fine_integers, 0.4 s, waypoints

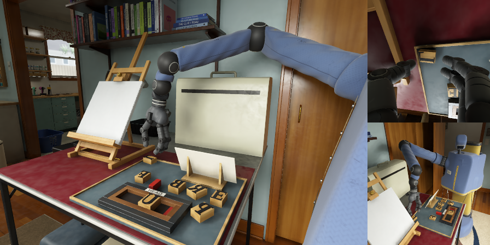R 787 104 89, 14 11 -98, -96 -21 -17, 58, tips 0 -41 177, 15 40 178, -15 40 178. Base. Camera 56 525 361, 76 -62 -20, -63 -77 0
78716,10445,8926,-23132,18484,-618,5837,0,-4100,17660,1517,3992,17808,-1517,3983,17808,0,0,0

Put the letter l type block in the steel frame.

79264,10046,7160,-23819,18413,-367,5876,0,-4146,17663,1517,4049,17813,-1517,4041,17813,-6,16,0
